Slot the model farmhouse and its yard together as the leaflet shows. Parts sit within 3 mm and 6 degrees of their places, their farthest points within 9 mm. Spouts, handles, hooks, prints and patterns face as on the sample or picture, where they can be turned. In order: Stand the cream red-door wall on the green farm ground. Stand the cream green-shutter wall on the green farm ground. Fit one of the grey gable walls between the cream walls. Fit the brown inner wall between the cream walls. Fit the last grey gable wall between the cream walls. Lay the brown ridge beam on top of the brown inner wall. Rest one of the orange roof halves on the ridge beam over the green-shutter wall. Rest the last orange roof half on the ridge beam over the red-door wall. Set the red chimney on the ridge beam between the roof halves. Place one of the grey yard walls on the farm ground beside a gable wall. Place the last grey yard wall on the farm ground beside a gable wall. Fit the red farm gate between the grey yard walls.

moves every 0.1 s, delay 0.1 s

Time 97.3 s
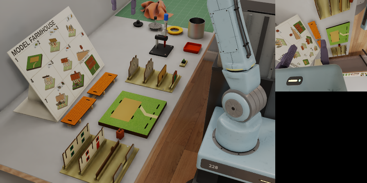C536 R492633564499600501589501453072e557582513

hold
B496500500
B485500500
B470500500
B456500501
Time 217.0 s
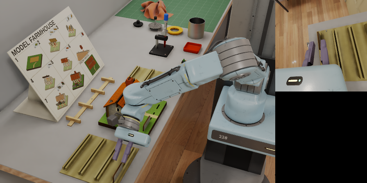C536 R483693432469557424407500537017e562616451

R499514491e498513490
R498517491
R499516491
R500511493
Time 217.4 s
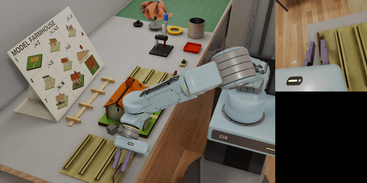C536 R483700427469558424407500537017e561621447

R501506496
R500503498
hold
hold
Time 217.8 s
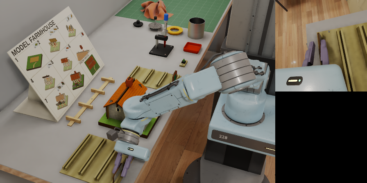C536 R483702426469557424407500537017e561623446

R500500501500500500483
hold
hold
hold
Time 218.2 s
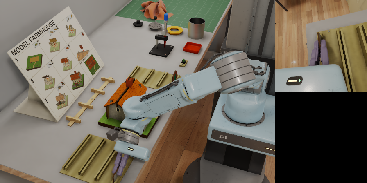C536 R483702426470558424407500537004e561623446

hold
hold
hold
hold
R499493500
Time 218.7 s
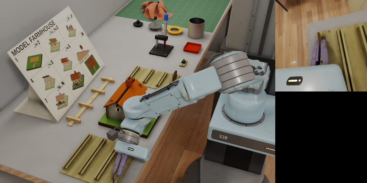C536 R483702426470558424407500537003e561623446

R500486501
R502479507
R506476514
R512479527
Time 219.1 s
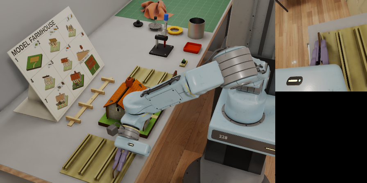C536 R483695428469557424407500537003e564616449

R517487539
R520493548e498482518
R521496550e494485518
R522498551e491486521
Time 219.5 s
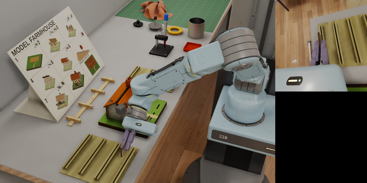C536 R491689446469557424407500537003e563608457

R522498552e489487523
R521498551e487489523
R521498551e485490524
R522497551e483491526
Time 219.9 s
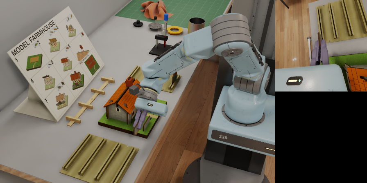C536 R498688466469557424407500538003e559604464

R522498551e481494527
R521498552e479496529
R521500551e477499530
R520505548e472505530
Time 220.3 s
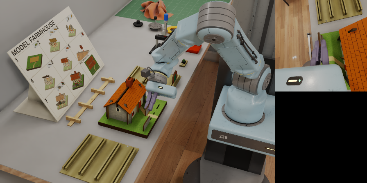C536 R509687492469557424407500537003e549600479

R518511543e467511529
R513517533e467516524
R508520521e471519517
R504517511
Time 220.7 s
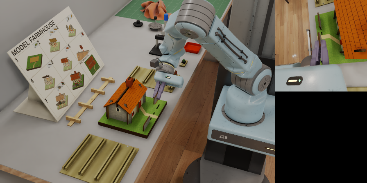C536 R515692508469557424407500537003e535607490

R501511504
R501507501
R500504501
R500502500
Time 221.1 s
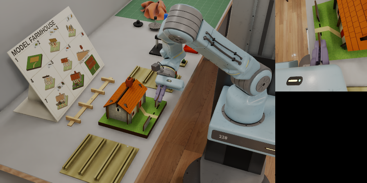C536 R516697510470558424407500537003e532609491

hold
hold
hold
R500502500
R500504500499500500500
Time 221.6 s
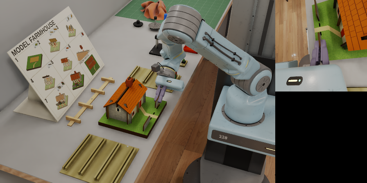C536 R516697510470558424407500537003e531610491

R500505500
R500504500
R501503500
R500504500
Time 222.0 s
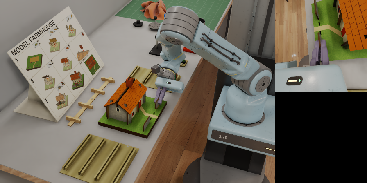C536 R516699510469557424407500537003e529612492

R500506499
R500508499
R500507499
R499506499
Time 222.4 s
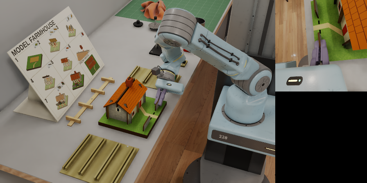C536 R516701510469557424407500537003e528613492

hold
hold
R499504499
R499501500
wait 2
R500501500500500500511
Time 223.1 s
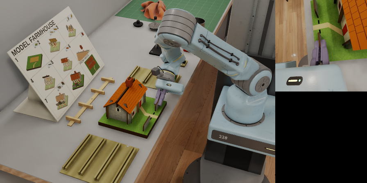C536 R516701510470557424407500537003e528613492

hold
hold
hold
hold
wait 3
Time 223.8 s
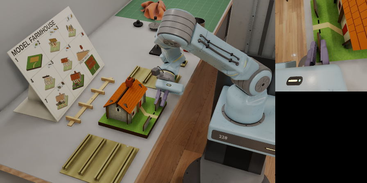C536 R516701510470557424407500537017e528613492

hold
hold
R499494500
R498487501
R500480503
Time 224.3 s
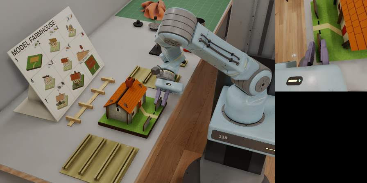C536 R516698511470557424407500537017e530611492

R502478506
R508480518e507488510
R513485531
R516490541
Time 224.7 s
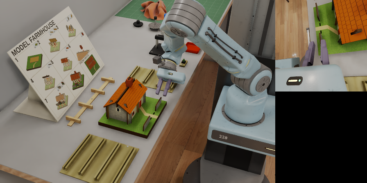C536 R518691516470557424407500537017e534606494

R519492548
R521493551e486506545
R521493551e488507545
R520494548501500500500e492506544
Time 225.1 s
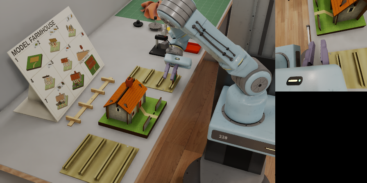C536 R527686540470557424407501537017e527607517

R519494546e495505544
R515498537e496506537
R511502528e496508529
R507505518
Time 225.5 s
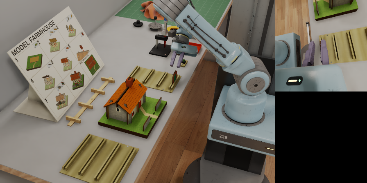C536 R533685556469558424407500537017e526608530

R503507509
R501506503
hold
hold
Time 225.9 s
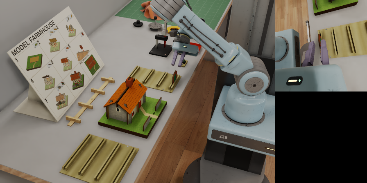C536 R535687560470558424407500537017e524612536

hold
R499505497
R499510494
R499514492
R499516491
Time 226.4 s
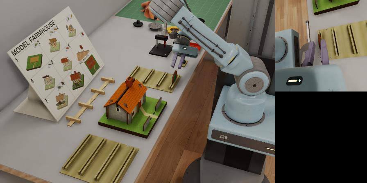C536 R535690558470558424407500537017e521615536

R499516492500500499500
R499512494
R500507496
R501503498
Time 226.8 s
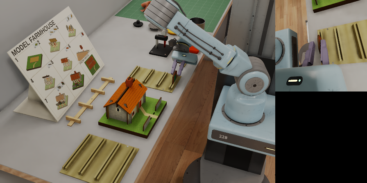C536 R534696555470558424407501537017e518619535

hold
hold
R500500500500500500483
hold
hold
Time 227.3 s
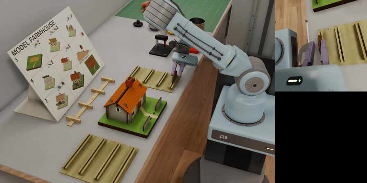C536 R535697555470558424407501538017e518620535

hold
hold
hold
hold
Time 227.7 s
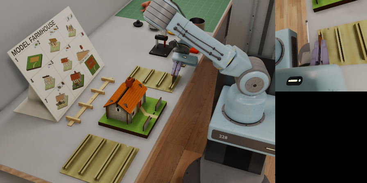C536 R535697555470558424407501538003e518620535

hold
R499494500
R499488499
R497483494
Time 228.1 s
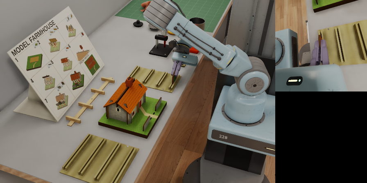C536 R535695554470558424407502538003e520617534

R494481487e512481478
R489484474e512482467
R484488463e514481458
R481490455e519480452
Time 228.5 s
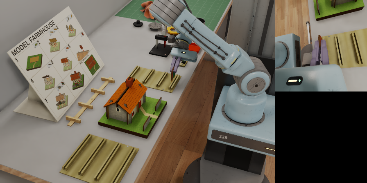C536 R531688546470558424407501538003e525609520

R480491453e523481450
R480491454e526483453
R479491453e529484455
R479491452e531486458
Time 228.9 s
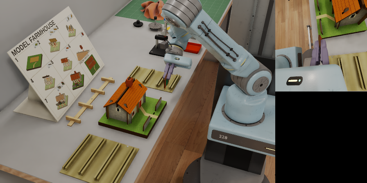C536 R522684525470558424407501537003e537601499

R479492452e532488460
R481495456e528493466
R482498460e522497472
R486504468
